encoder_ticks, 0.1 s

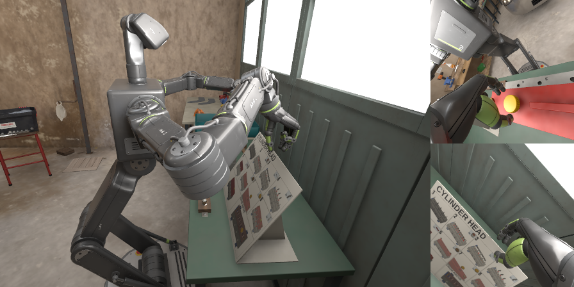R joints 103 81 -77 125 81 -83 44, 413 -326 1135, -1 0 -100, 100 1 -1, 25, tips 15 27 124, 24 67 126, 6 67 125, -10 40 66, -21 39 60. L joints 96 40 -95 84 132 -97 -119, 434 162 1033, 7 -18 -98, 95 32 1, 55, tips 15 -12 124, 24 -82 126, 6 -82 126, -10 -40 66, -21 -40 58. Torso joints 450. Base. Camera 35 -831 1403, 30 86 -40, 95 -31 3
3220,2967,1172,3470,2969,1098,2548,25,15,27,124,24,67,126,6,67,125,-10,40,66,-21,39,60,3139,2499,965,3001,3546,944,694,55,15,-12,124,24,-82,126,6,-82,126,-10,-40,66,-21,-40,58,450,0,0,2048

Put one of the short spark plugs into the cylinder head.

3220,2967,1171,3470,2969,1098,2548,25,15,27,124,24,67,126,6,67,125,-10,40,66,-21,39,60,3150,2511,971,3015,3560,978,793,55,15,-11,124,24,-82,126,6,-82,126,-10,-40,66,-22,-40,58,450,0,0,2048
